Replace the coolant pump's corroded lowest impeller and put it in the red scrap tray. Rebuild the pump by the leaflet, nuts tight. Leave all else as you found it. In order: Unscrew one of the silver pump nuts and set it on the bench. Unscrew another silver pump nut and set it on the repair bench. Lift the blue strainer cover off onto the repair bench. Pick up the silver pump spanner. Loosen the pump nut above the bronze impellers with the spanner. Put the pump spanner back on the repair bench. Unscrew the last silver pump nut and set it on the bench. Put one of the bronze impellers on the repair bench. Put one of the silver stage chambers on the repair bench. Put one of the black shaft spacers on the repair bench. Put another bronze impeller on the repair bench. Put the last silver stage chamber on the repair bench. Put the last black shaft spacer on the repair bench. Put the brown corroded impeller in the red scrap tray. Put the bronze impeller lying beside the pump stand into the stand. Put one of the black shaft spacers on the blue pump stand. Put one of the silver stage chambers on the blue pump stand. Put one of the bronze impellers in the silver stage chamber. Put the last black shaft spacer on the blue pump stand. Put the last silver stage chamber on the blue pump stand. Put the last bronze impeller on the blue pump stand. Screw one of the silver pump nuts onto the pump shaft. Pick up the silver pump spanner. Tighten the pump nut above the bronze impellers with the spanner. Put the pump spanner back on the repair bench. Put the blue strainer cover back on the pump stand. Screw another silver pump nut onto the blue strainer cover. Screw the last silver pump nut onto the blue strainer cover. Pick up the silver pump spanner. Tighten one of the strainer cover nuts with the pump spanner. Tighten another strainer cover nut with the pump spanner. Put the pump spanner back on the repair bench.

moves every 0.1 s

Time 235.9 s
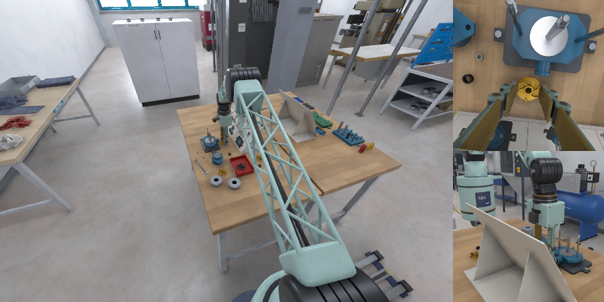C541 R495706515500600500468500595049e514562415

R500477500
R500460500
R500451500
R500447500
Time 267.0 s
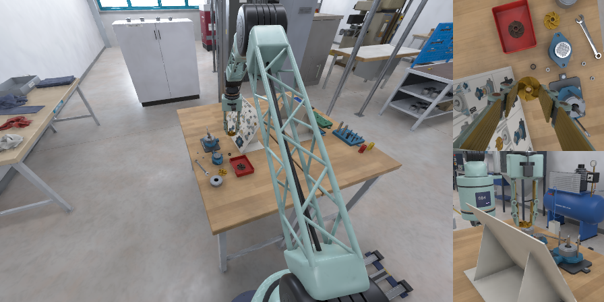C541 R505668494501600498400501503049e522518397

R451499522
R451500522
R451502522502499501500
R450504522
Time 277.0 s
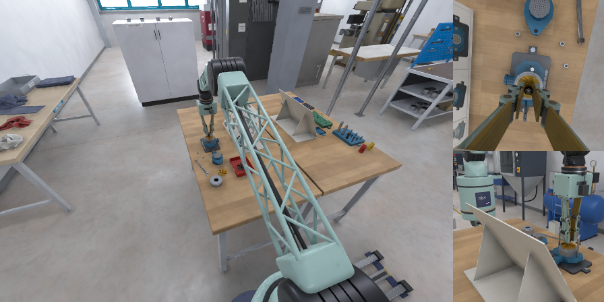C541 R467685511500600499406500467020e498552408

R500508500
hold
hold
hold
R500500500500500500512
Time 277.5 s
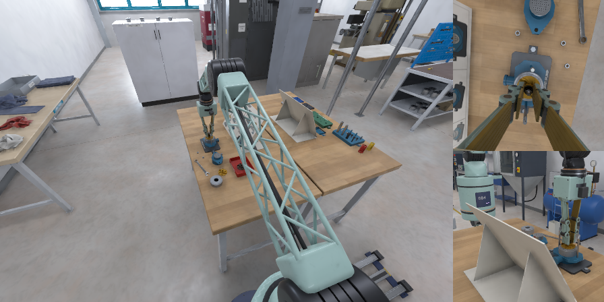C541 R467686511500600500406500467019e498553408

hold
hold
hold
hold
hold
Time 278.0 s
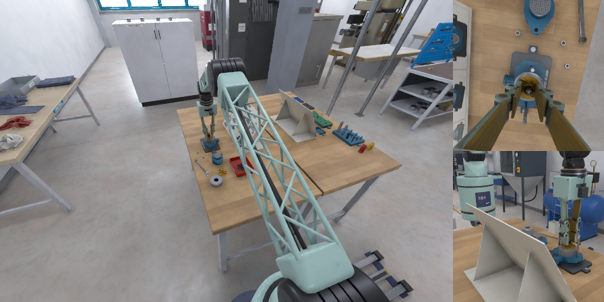C541 R467686511500600500406500467032e498553408

R500495500
R500485500
R500475500
R500470500
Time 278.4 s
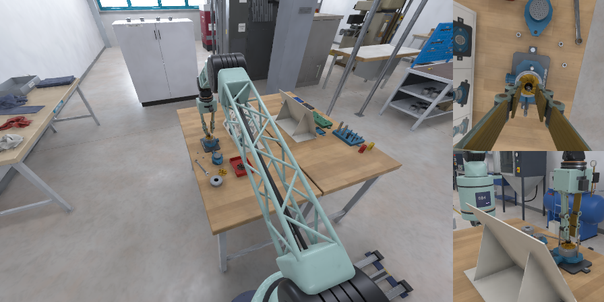C541 R467679511500600501406500467032e499549407

R501474497
R502481492
R503487480
R506491466
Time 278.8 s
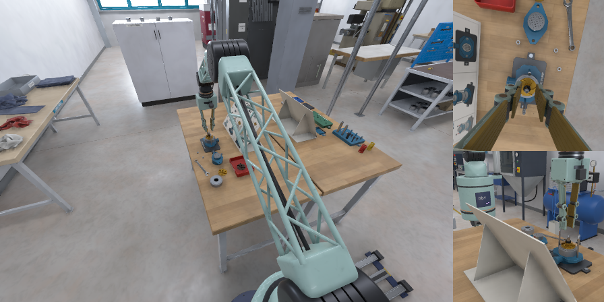C541 R468671505500600501406500467032e500539403

R508492455499500500540
R509495451499500500540
R508497450498500500540
R509498449498500499540
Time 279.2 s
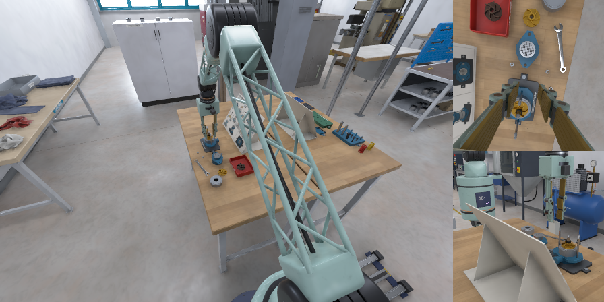C541 R472669484499600502406500467052e501517392

R509499449498500499540
R509500449497500499531
R509501449
R509504449
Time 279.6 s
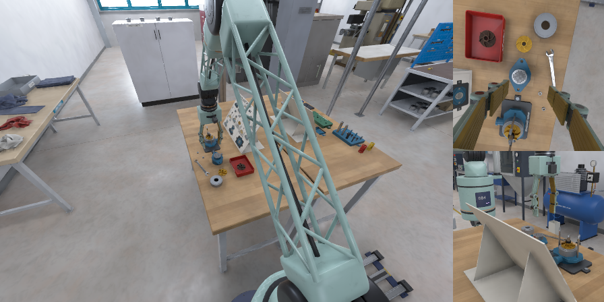C541 R475670464500600502406500467090e502502382

R509506450
R509508451
R508511451
R508516451
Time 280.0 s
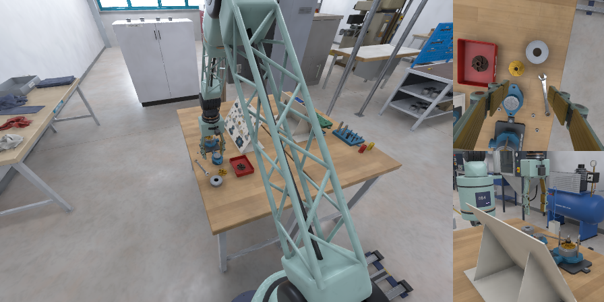C541 R480674439500600502406500467090e503494374

R508521455
R508527459
R507534466
R505539474
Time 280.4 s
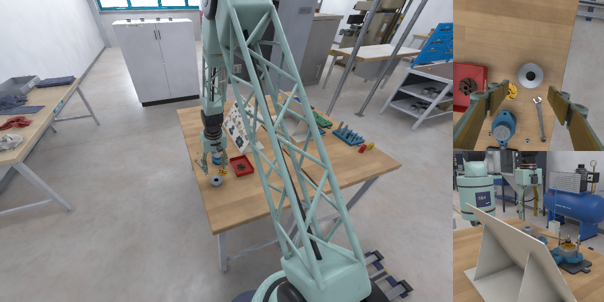C541 R482685424500600501406500467090e501494374

R503537484
R501527492
R500515498
hold
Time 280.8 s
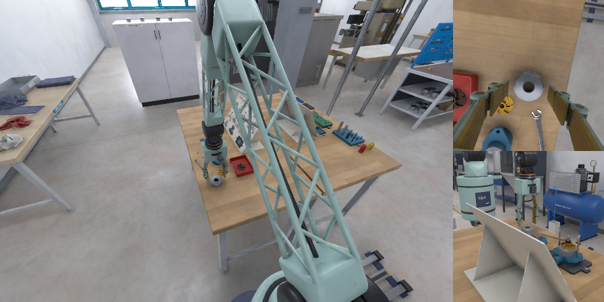C541 R483698419500600500406500467090e498502380

hold
R500499500
hold
R500506500
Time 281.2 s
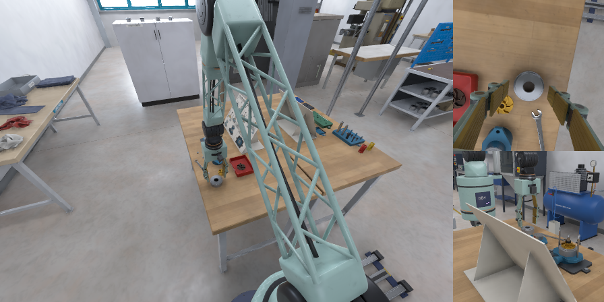C541 R483698419500600500406500467090e498503380

R500514499
R500520499501499501500
R500519499
R500511499500500500500
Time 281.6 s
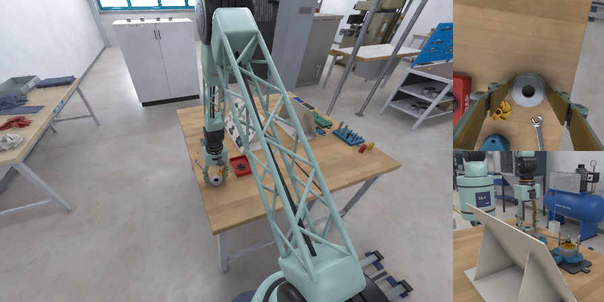C541 R483705419500600500406500466090e496508384

R500505500
R500501500
hold
R500500500501500500477
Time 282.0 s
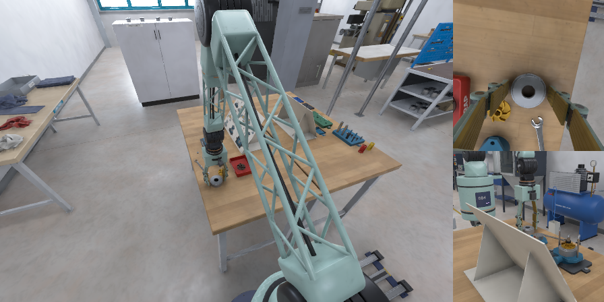C541 R483706419500600500406500467090e496509385

hold
hold
hold
hold
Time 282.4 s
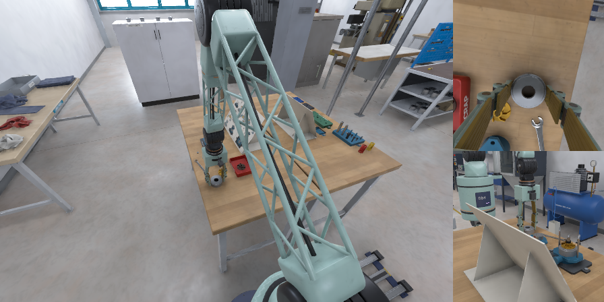C541 R483706419500600501406500467074e496509385

hold
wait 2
R500490501500500500490
R499478502
R499463507
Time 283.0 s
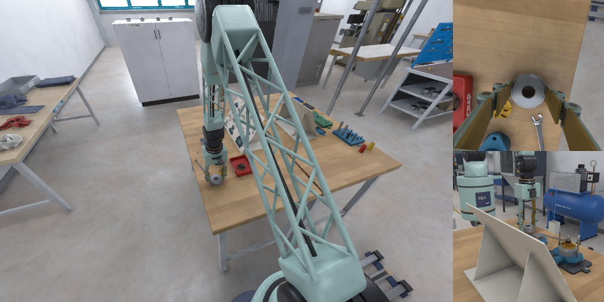C541 R483702419500600501406500467074e497505382

R498455514
R496455521
R495458529499500500500
R493465538
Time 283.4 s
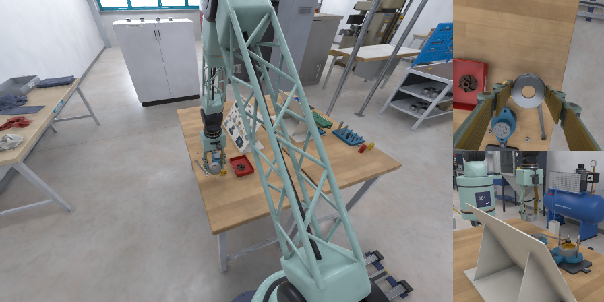C541 R482683428500600500406500466074e501495375

R493470543
R492477546
R491481548
R491486549
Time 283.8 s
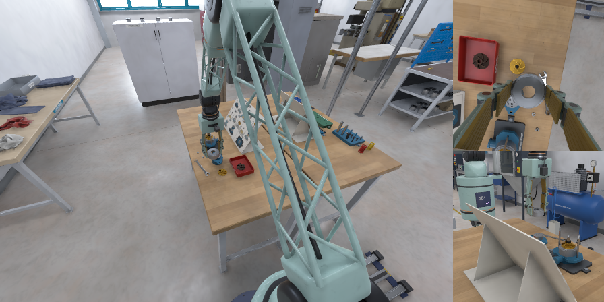C541 R478672448500600498406500466074e503497377

R491489550
R491492551
R491495551
R491497551
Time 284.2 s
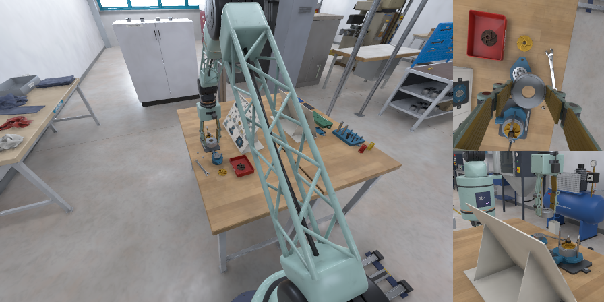C541 R474668470500600498406500466074e502507386

R491499551
R491500551
R491502551
R491504551
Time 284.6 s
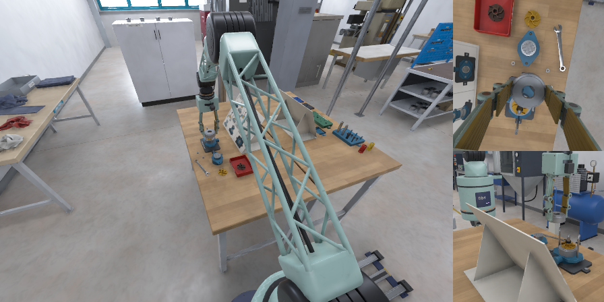C541 R471667492500600497406500466074e501524396

R491506549
R492509541
R494512530
R497514516
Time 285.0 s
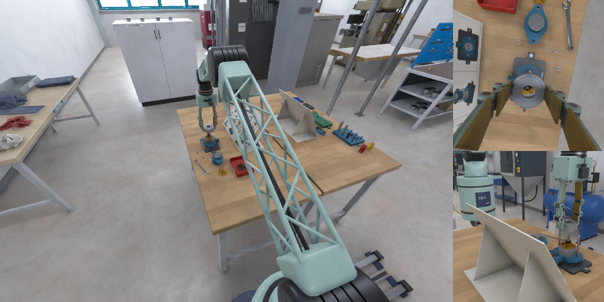C541 R468671509500600498406500466074e499545405

R499513505
R500507500
hold
hold
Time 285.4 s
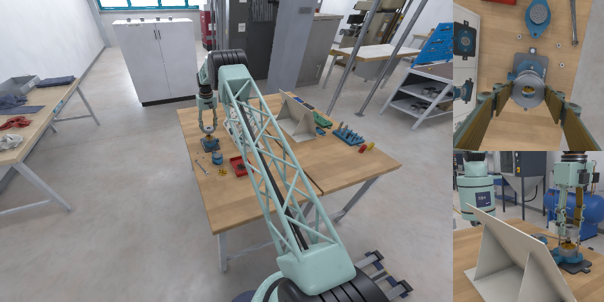C541 R467675511500600500406500466074e499546406

R500499500
hold
R500501500
R500503500
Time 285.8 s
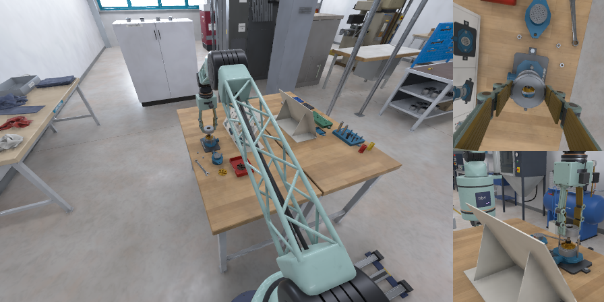C541 R467675511500600500406500466074e499546406

R500509500
R500515500
R500521500
R500523500
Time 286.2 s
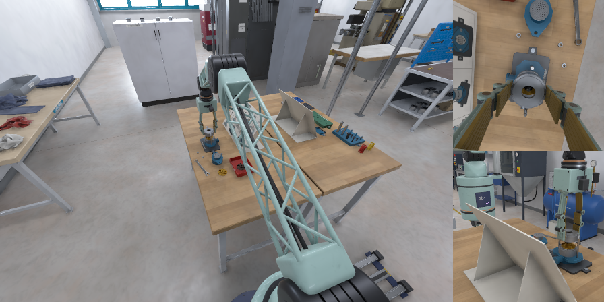C541 R467681511500600500406500466074e499550407

R500519500
R500513500
R500508500
R500507500
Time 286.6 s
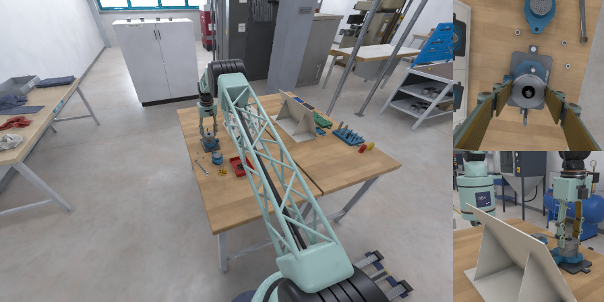C541 R467688511500600500406500466074e498554408

hold
hold
R500500500
hold
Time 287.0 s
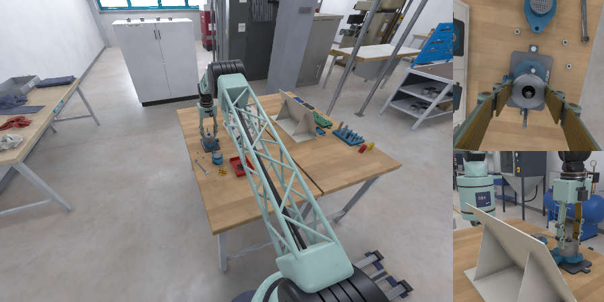C541 R467689511500600500406500466074e498555409

R500501500500500500512
hold
hold
hold
hold
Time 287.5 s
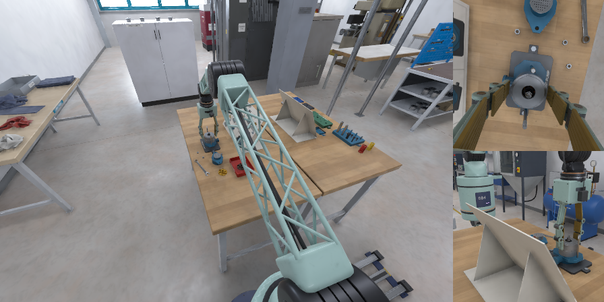C541 R467690511500600500406500466086e498555409

hold
R500498500
R500489500
R500479500
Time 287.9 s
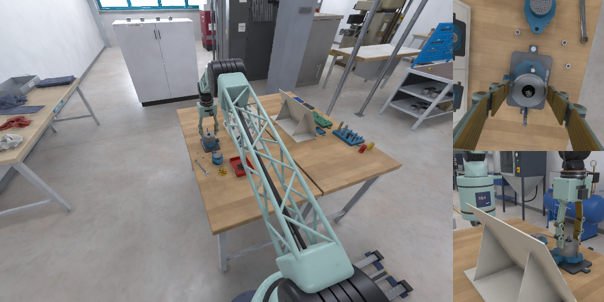C541 R467686511500600500406500466086e498554408

R500469500
R500465500
R501470497
R503480492499501500500
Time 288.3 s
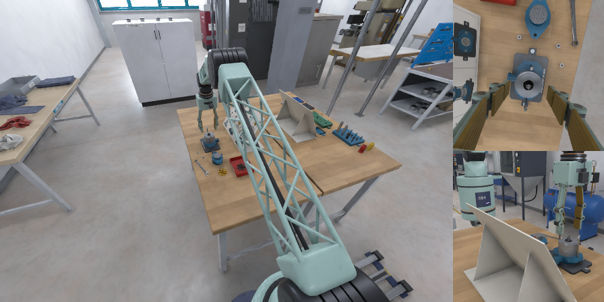C541 R468673510500600501406500467086e499545405

R507488479499503500500
R512490466500505500478
R516491457500506500500
R517495453499507500500
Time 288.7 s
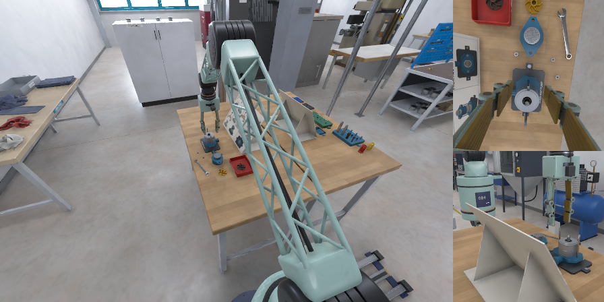C541 R472670498499600502404500473072e502527398

R518498451498507499500
R518498451498507499500
R518500451497507499500
R518504452497507499500
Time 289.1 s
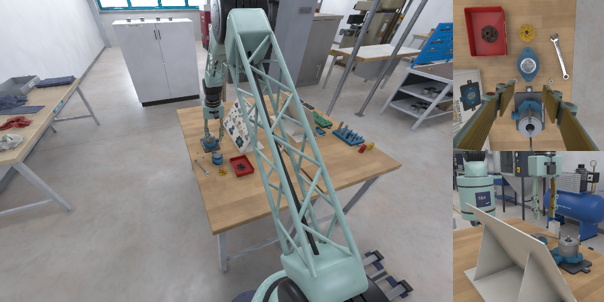C541 R481670473499600503401500485064e506508387

R517507452497507500500
R517510452497507500500
R517515454497507499500
R516521457497507499500
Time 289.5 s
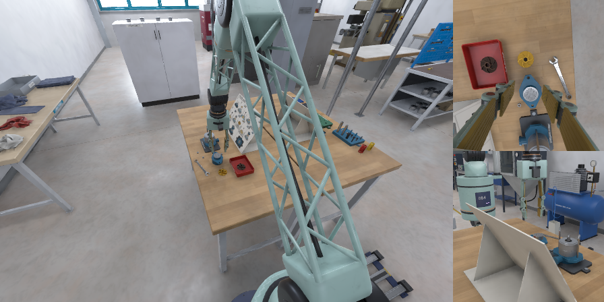C541 R487674455499600502400499494064e509499381

R514529462498506499500
R512536468498504499500
R507542478498503499500
R504543488
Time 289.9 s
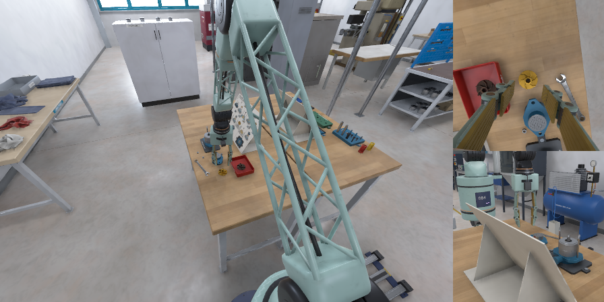C541 R492692440500600501400500502064e508502384

R502535495
R501522498
R500509500
R500503500
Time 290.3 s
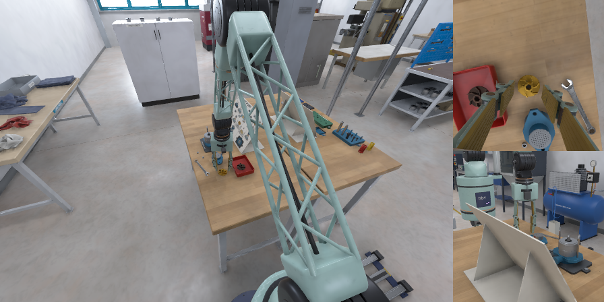C541 R493700440500600500400500502064e507510389

hold
hold
R499507500
R500514500500501500500
R500516500
